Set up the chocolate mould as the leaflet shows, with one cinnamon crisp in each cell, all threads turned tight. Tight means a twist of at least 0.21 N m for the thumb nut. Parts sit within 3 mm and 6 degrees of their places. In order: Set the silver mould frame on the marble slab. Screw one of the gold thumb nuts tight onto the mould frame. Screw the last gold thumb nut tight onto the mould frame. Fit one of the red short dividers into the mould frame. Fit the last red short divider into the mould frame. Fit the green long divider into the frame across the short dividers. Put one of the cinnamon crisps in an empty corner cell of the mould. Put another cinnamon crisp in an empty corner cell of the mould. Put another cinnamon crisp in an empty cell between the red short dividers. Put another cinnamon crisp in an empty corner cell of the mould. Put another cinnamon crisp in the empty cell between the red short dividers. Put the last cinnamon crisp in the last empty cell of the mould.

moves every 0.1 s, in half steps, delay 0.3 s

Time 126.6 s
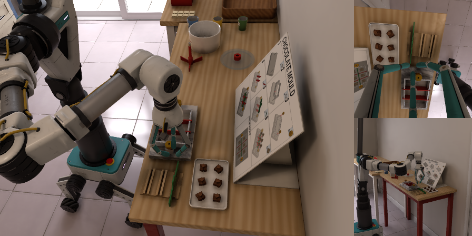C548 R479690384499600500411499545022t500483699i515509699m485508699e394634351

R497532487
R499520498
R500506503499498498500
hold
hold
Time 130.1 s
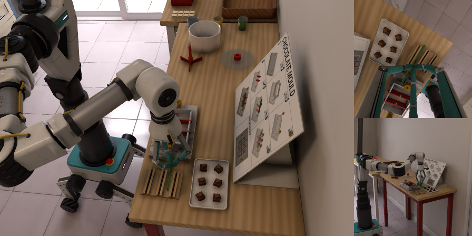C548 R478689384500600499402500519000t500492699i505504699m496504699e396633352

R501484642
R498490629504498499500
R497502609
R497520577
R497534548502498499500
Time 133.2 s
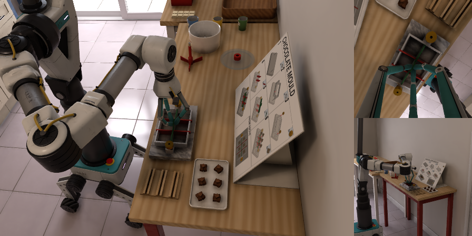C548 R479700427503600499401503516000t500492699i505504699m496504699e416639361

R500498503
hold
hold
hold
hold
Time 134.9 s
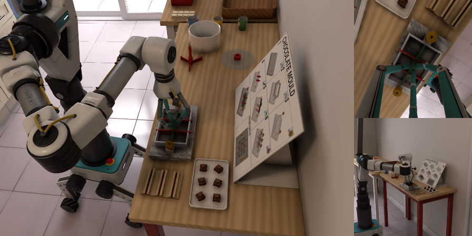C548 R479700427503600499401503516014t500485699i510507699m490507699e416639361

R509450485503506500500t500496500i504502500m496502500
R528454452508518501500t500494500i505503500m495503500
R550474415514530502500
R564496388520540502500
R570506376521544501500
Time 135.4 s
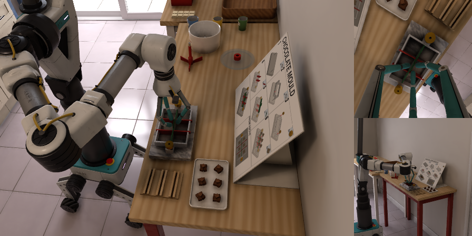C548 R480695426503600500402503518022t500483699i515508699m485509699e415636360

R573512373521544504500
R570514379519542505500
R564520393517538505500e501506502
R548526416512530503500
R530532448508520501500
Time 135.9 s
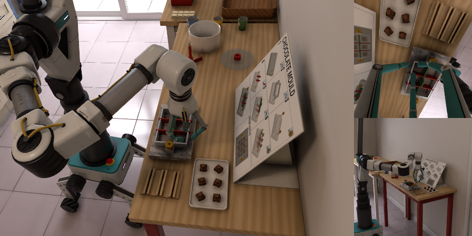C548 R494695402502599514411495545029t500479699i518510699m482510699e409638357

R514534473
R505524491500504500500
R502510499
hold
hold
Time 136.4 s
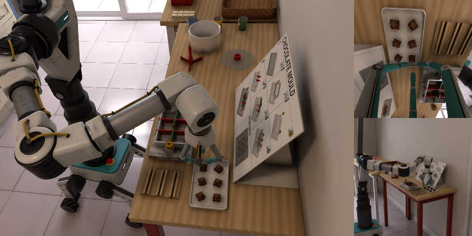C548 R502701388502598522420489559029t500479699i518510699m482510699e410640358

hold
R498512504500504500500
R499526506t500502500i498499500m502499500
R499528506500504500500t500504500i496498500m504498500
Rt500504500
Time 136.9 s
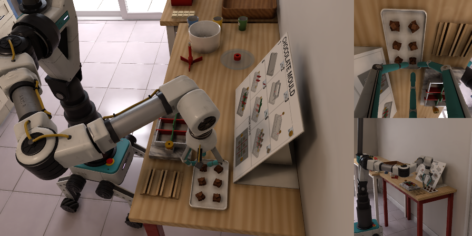C548 R502702388503598521420489559029t500479699i518510699m482510699e410640358

R500504503499502498500t500504500i496498500m503498500
Rt500501500i500499500m500499500
Ri499499500m501499500
Ri499498499
hold
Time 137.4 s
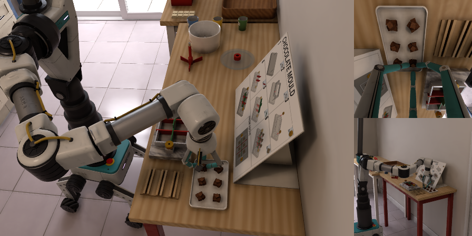C548 R503707389503598521422489561020t500483699i514509699m486508699e409642358

hold
R498472504
R495444509
R483420536t500502500m501500500
R465418569500498500500e492470493
R450436601500496500500e489476493
R439456620500496500500t500502499i498498500e491484495
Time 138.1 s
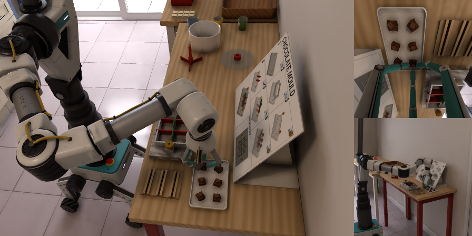C548 R502702389503598521422489561020t500483699i514508699m487507699e409640357

R432474630501494502500
R432478633
R430480634501494502500
R432482633
R434486626501496502500
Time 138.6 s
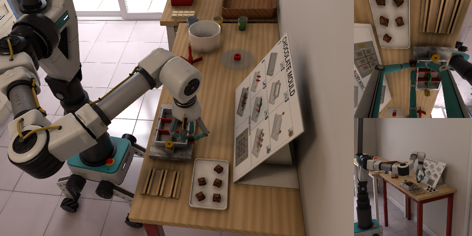C548 R491691411503598521420490559019t500484699i514509699m488507699e408636356

R443496614501496502500e526496513
R456512586
R471528556
R484538531
R491540515
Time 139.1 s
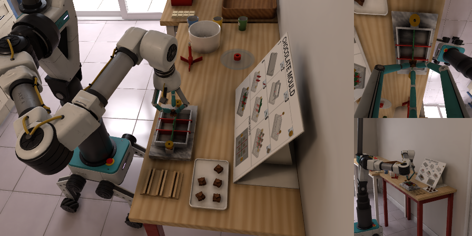C548 R478689437502598521418490557019t500484699i514509700m488507699e413636359

R495528507
hold
hold
R500498503
hold
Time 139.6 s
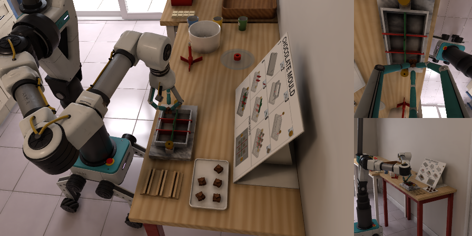C548 R475696443502598522418489556019t500484699i514509700m488507699e414639360

hold
R500512503
R500524503
R500532503
R500528503
R498518501
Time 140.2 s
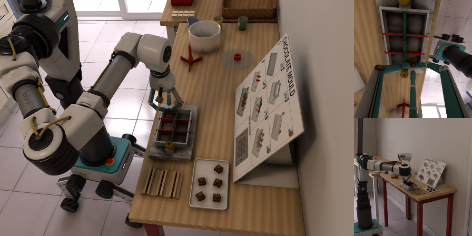C548 R475698443502598522418489556019t500484699i514509700m488507699e414640360

Rt500501500
Ri500499500
Rt500499500i501500500
Rt500499500i501501500m499501501
R498502504t500498500i502501500m498501501
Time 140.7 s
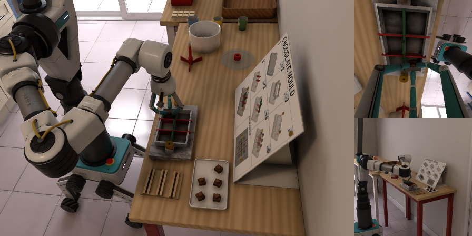C548 R475701443502598522418489556019t500483699i514509700m487508698e413642360

R498500504
hold
R497498502499498498500m497501501
hold
Ri501501500m496502501
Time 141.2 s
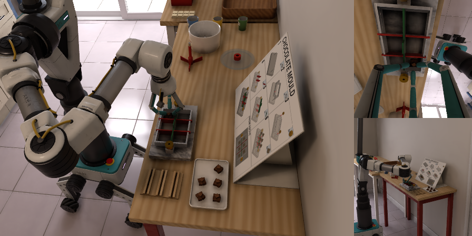C548 R475701443502598522418489557022t500481699i516509700m487508698e413642360

hold
hold
R502472496
R506450482500498500500t500499500i503502501m498502501
R521444445500494500500i503502500m498501500
R534460407500490500500t500498500i502501500m499501500
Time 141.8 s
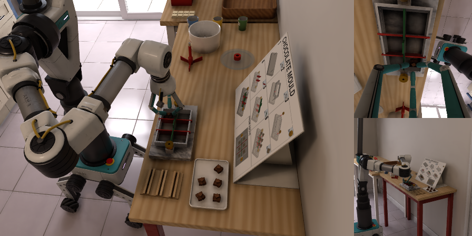C548 R475701443502598522418490556024t500481699i515509699m484509699e413642360

R547480376500488500500
R552492362500488500500i500499500e466490483
R552498359498486501500e474492487
R552498359497486500500e484492492
R552500359497486500500e496498498
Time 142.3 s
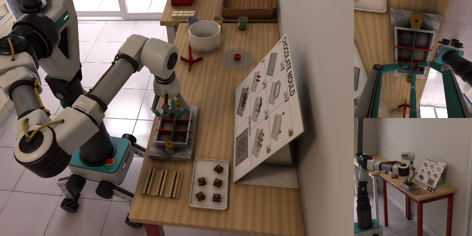C548 R482693426501597522415489551029t500479699i519511700m482511699e407638356

R552498359499486498500e504498502
R550500361499486498500e515498506
R548502367499488498500e523498510
R540514392497490500500e526502513
R529528424497492500500
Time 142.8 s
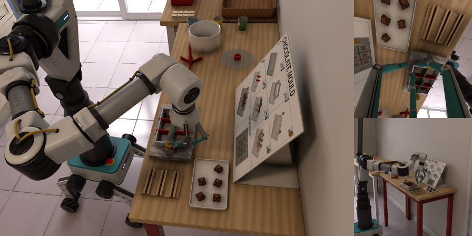C548 R493694396498597522410489542029t500479699i519510700m482511699e407637356

R515542458
R507544479
R501532494
hold
hold
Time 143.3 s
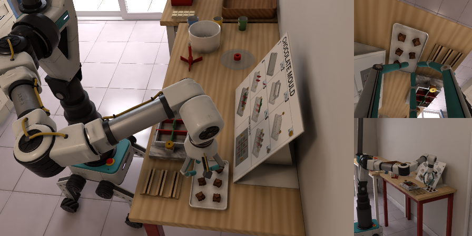C548 R500699377496598522407489536029t500479699i519510700m482511699e410639358

hold
R500514503
R501530502502498499500t500503500i497499500m502498500
R500530503t500505500i495498500m504497500
R500518503t500505500i495498500
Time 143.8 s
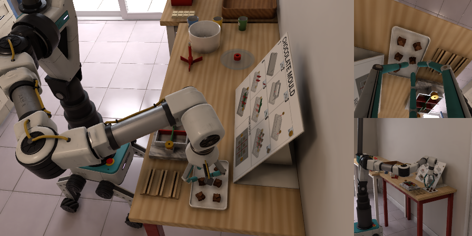C548 R500702376497598521407489536029t500479699i519510700m482511699e410640358

Rt500505500i496497500m504498500
Rt500501499i499498499m501499499
hold
hold
Rt500501500
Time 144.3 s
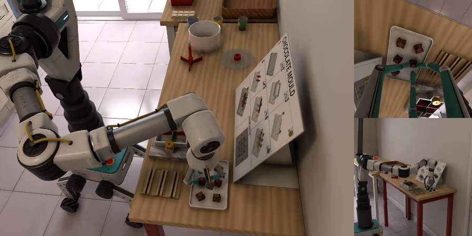C548 R500707376497597522407489535019t500484700i514509700m487507699e410642358

hold
hold
R498472504
R497448515500502500500
R490434549500506500500i499498500
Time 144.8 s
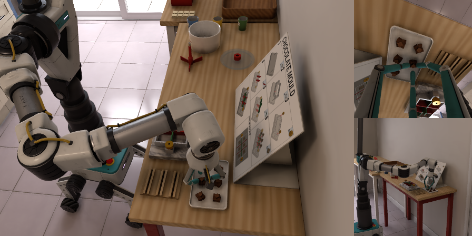C548 R500707376497597522407489535020t500483699i514509699m487507698e410642358

R481438589500508500500e496480495
R476452621498512501500e498482497
R472466639500514500500m501500500
R472474645500514500500
R470478646500514500500
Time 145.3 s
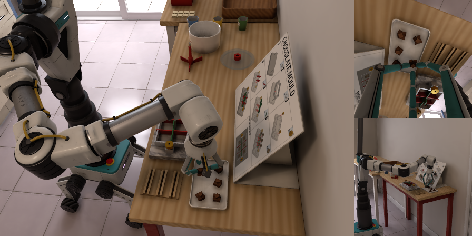C548 R499697385498598522408489538020t500483699i515509699m487507698e409638357

R470478646501514502500
R470480646501514502500
R471480643501514502500e536494520
R473484636500514500500
R477498610500512500500
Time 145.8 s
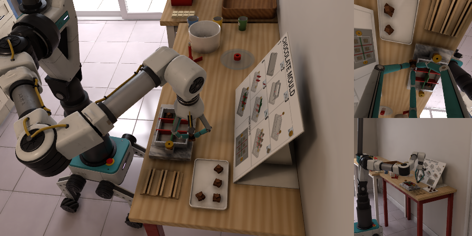C548 R493692415500598521413490548019t500483699i515509699m488507698e413638359

R482516580501508502500
R489530547
R494534525503502500500
R496526511
hold
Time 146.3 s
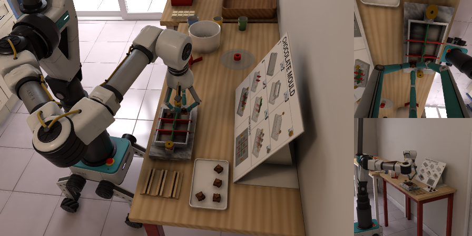C548 R489692439502598521417490555019t500483699i515509699m488507698e420638364

hold
hold
hold
R498512504500502500500
R498524504499506498500i498498499
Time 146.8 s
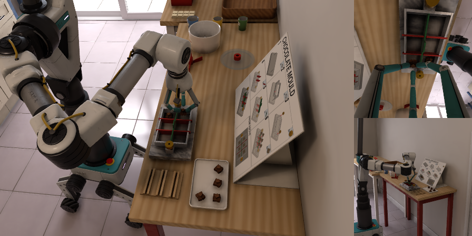C548 R488696441502598522418489556019t500483699i515509699m488507698e420640364

R497532502
R498526501
R497516502
R500508503i499498500
R500502503498500501500t500501500i500499500
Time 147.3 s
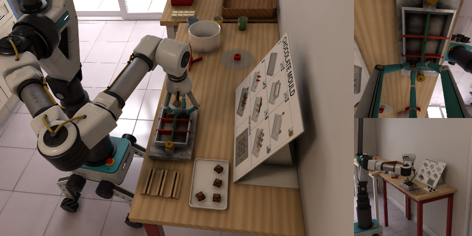C548 R488701441503598522419489558019t500483699i514509699m488507698e419642363

Rt500499500i501500500m498501501
Rt500498500i501501500m497502501
R498498504i501501500m496502501
R498496504
Rt500498500
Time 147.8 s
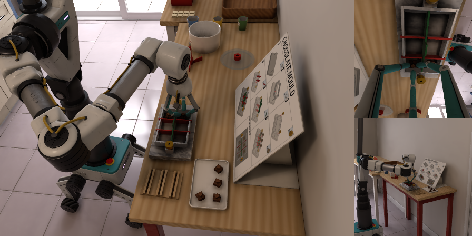C548 R488702440502598521419489558019t500483699i515509699m489506698e420643364

hold
R500496503t500498501i501501500m496503502
Rt500498501m495503502
Ri502501500
Rm495503501
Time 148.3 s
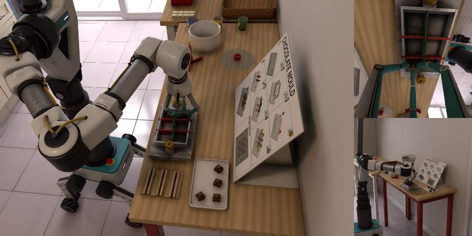C548 R488702441502598521419489558020t500482699i515509699m488507698e420643364

Rt500498500m495503501
R500486497500502500500m494503501
R504462486498504501500
R512454454497510505500t500497500i502502500
R523464413494520512500t500499500i501501500m499500500e486470488
R534482376492528516500m501500500
R538494355491534520500m500500501
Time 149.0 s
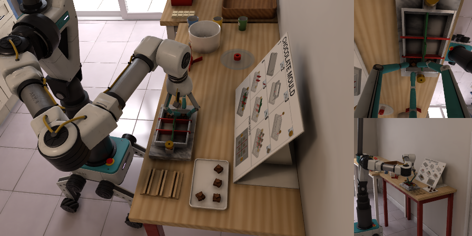C548 R489698439502598521420489559027t500480699i517510699m482510699e420640363

R540500348489534519500
R540502348486534518500
R542502350486534518500e515486509
R542500350485534517500e525484516
R542500350485534517500e534484524
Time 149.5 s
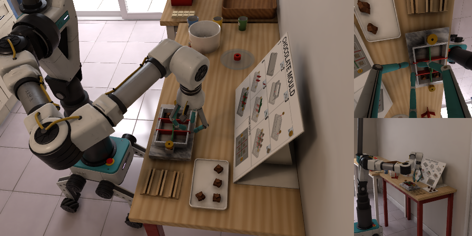C548 R496696411494599516436484575029t500479699i518511699m482510700e418637362

R540500348484534515500e546486532
R538502358484532515500e556488542
R535506370483530514500e564490552
R526516400485524510500
R516530436489516506500
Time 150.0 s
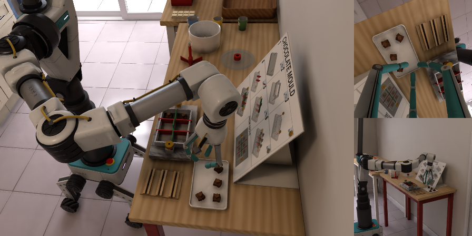C548 R504696378484598510459484590029t500479699i518511699m482510700e425633367

R506530469
R501522489
hold
hold
hold
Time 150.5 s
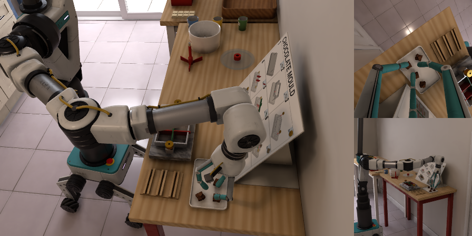C548 R509701361479597506473488596029t500479699i518511699m482510700e433634373

R498514504
R499528506497502500500t500502500i498499500m503498499
R499528506t500505500i497497500m505497499
R499516506i497497500
Rt500505500i497498500m504498500
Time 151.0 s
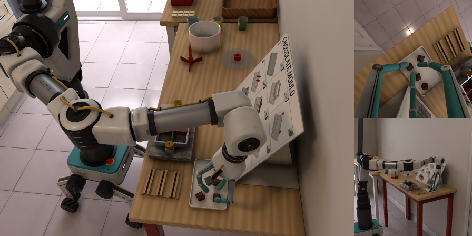C548 R509704360479598505473489596029t500479699i518511699m482510700e432635373

Rt500501500i499500500m501500500
Ri499500500m501498500
Rm501498499
hold
hold
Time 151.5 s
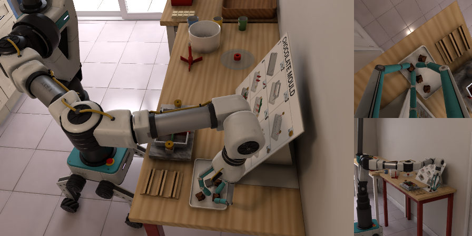C548 R509707361479598504474490596020t500483699i514508699m486509699e432636373

R497472505
R493448513
R476434544t500502500i499499500m501497500
R457438578500498500500e459470464
R439454607500496500500t500502499e447468455
R430468621m502498499e444474458
R427478630501496502500m503498499e457488468
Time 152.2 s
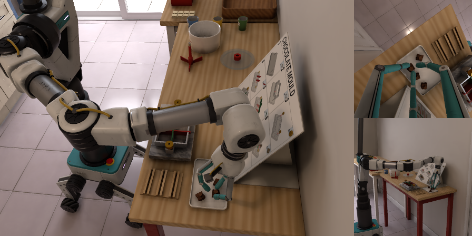C548 R507700364479598504473490596019t500483700i513508699m486508699e428633370

R427482630503496500500e465496475
R428482631504494502500e474498483
R426482632e484496490
R428482631501496502500
R428482631501496502500
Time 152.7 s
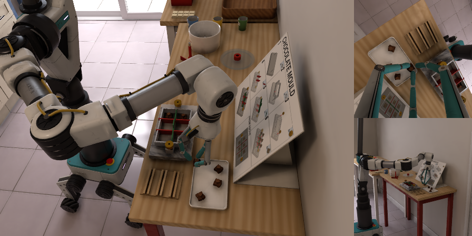C548 R493694389480598503470491595019t500484699i513507699m486508699e419629362

R430484627501496502500
R434486619503496500500
R446500596
R461516569501498502500
R477530541e504512502
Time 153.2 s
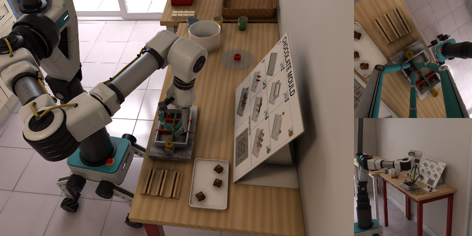C548 R478690417479598503467490594019t500484699i513507699m486508699e419628363

R486536521501498502500e499514498
R493526511
hold
hold
hold
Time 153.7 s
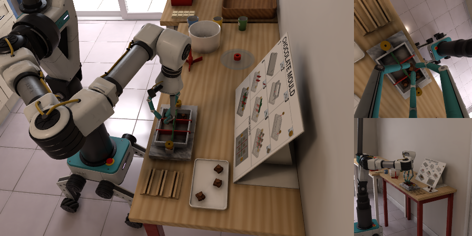C548 R472695428479598503466490593019t500484699i513507699m486508699e420630364

hold
R500512500
R500526500500498500500
R498532501
R500528503
R500518503
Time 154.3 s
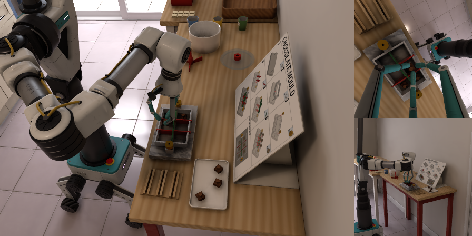C548 R472697428479598503465489593019t500484699i513507699m486508699e420631363

Rt500501500m501498500
Rm500499500
Rt500499500i501500500m499500500
Rt500498500i502501500m498501500
R497498502t500497500
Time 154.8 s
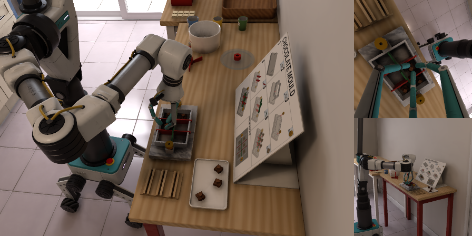C548 R472702428479598503464489593018t500484699i513507699m487508699e420633364

R497496502
R497494502i502502500m497502500
Rt500497501i503502501
R500496503t500497501
Rt500497501m497503501
R500498503t500497501i502501501
Ri502501501m496504502
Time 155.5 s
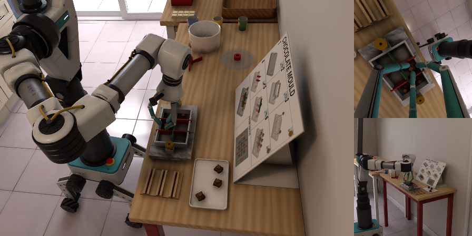C548 R472702428479598503464489593021t500482699i514508699m485508699e420633363

Rt500496501
R502484499
R506460495500504500500i503501500m495505501
R527446473499514498500t500495501i503501500m495505501
R557452442499528498500t500500499m499500500
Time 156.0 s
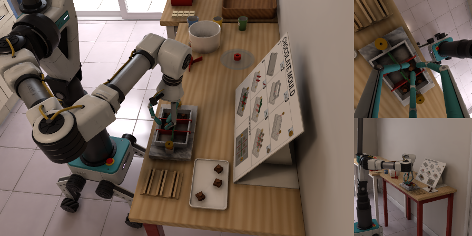C548 R472701428478598503465489593021t500482699i515508699m486508699e420633364

R581472413499540498500t500501499i501501500m501498499e495486497
R599488396499548498500e501492502
R604496390499552498500e511496507
R605498388499552498500e522502515
R604500390499552498500e530502522
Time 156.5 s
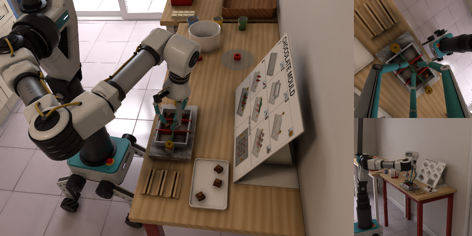C548 R482694418480598507480489598030t500479699i518510700m481511700e420629363

R602500391500550500500e545500534
R589508406500544500500
R570522427500536500500
R545536454499524498500
R524544476
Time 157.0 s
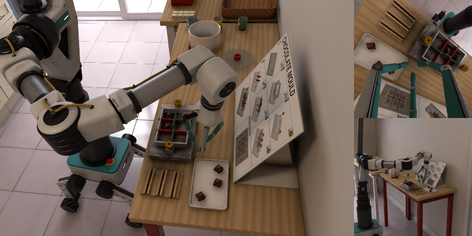C548 R505694394483597514518489598029t500479699i518510700m482511699e427629369

R508538491
R502524499
hold
hold
hold
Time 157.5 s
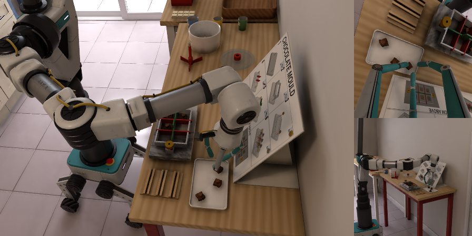C548 R513702386485597517531489594029t500479699i518510700m482511699e431633372

hold
R495512504
R497526505498502501500t500502500i497499500m502499500
R497526505t500504500i496498500m504498500
R498516504i496498500
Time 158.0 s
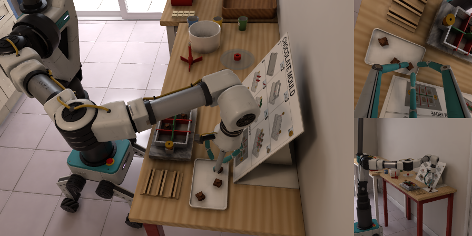C548 R513703386486598516531489594029t500479699i518510700m482511699e431633372

Rt500504500i496497500m504498500
Rt500504500i497498500m503498500
Rt500501500i498499499m501499499
Rm501498499
hold
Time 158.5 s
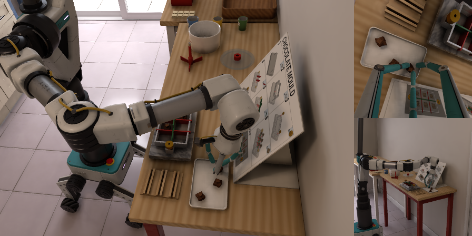C548 R513707386485598516532490594018t500484699i512507699m486509700e431635372

hold
R497468502
R491440507500506500500e493472495
R464418529499522498500
R429418552496540498500
R398436574496558498500
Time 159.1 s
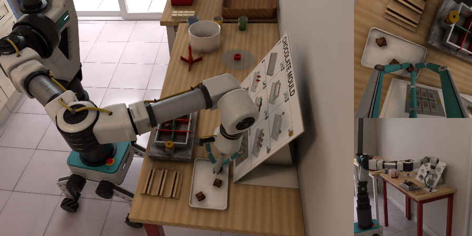C548 R513703386485598516533489594018t500483699i512507699m486509699e430633371

R379454586499570498500e390486429
R371470592502576499500e384492434
R368476594503578500500e391490446
R374480589504574502500
R387488582506566501500
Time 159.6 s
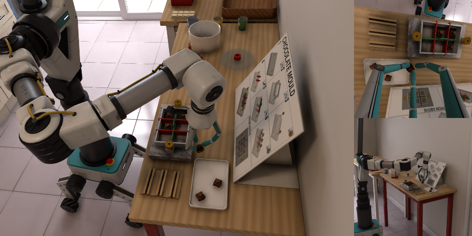C548 R494691400494598518567490574018t500483699i512507699m486509699e411628358

R414508563506552501500
R441526544504536502500
R469538525504520502500
R484542515
R493528508
